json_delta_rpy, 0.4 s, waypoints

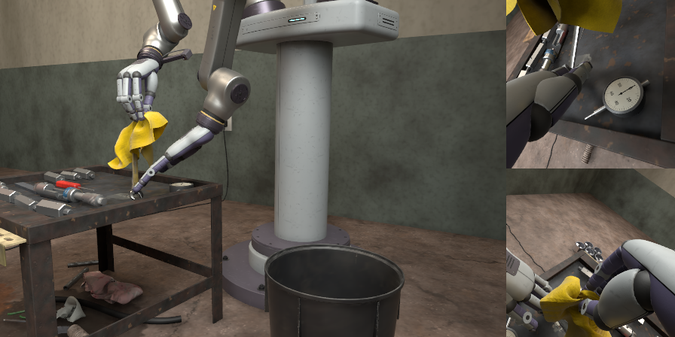R 510 -80 189, 9 16 -98, 90 41 14, 0, tips 18 47 135, 24 64 139, 5 61 139, -12 51 132. L 465 38 19, -8 7 -99, -74 66 11, 32, tips 61 -114 82, 33 -157 106, 5 -168 113, -22 -160 106. Camera 1004 777 211, -70 -70 -15, -70 71 0

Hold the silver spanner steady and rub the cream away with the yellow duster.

{"right": {"position": {"x": 0.1, "y": -0.1, "z": 0.5}, "grip": 0.01, "thumb": {"thumb_x": 2.9, "thumb_y": 29.8, "thumb_z": -15.1}, "index": {"index_x": -2.0, "index_y": -24.7, "index_z": -11.2}, "middle": {"middle_x": 0.0, "middle_y": -12.2, "middle_z": -6.8}, "ring": {"ring_x": -0.1, "ring_y": -1.3, "ring_z": -0.7}}, "left": {"position": {"x": -3.0, "y": 4.9, "z": -5.5}, "rotation": {"roll": 2.8, "pitch": 2.8, "yaw": -0.7}, "grip": 0.16, "thumb": {"thumb_x": 0.8, "thumb_y": 0.1, "thumb_z": 0.0}, "index": {"index_x": 0.0, "index_y": -1.4, "index_z": -0.8}, "middle": {"middle_x": 0.0, "middle_y": 17.9, "middle_z": 14.8}, "ring": {"ring_x": -0.3, "ring_y": 0.3, "ring_z": -0.3}}}
